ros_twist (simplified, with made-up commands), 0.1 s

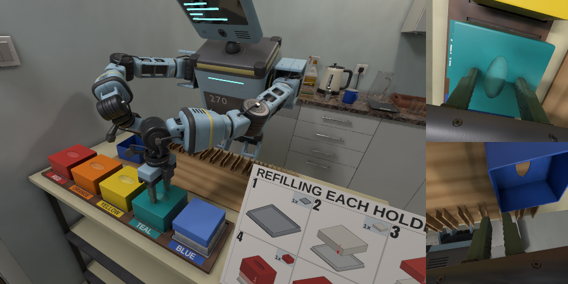R 453 -225 933, -61 -8 -79, 13 -99 -1, 16. L 641 25 889, -1 -2 -100, -100 -1 1, 52. Base. Camera 988 368 1339, -78 -39 -49, -47 88 5

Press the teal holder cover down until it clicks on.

right_twist: {linear: {x: 0.000, y: 0.000, z: 0.000}, angular: {x: 0.00, y: 0.00, z: 0.00}}
right_gripper: {position: 0.016}
left_twist: {linear: {x: 0.003, y: 0.001, z: -0.034}, angular: {x: 0.00, y: 0.00, z: 0.00}}
left_gripper: {position: 0.052}
cmd_vel: {linear: {x: 0.000, y: 0.000}, angular: {z: 0.00}}
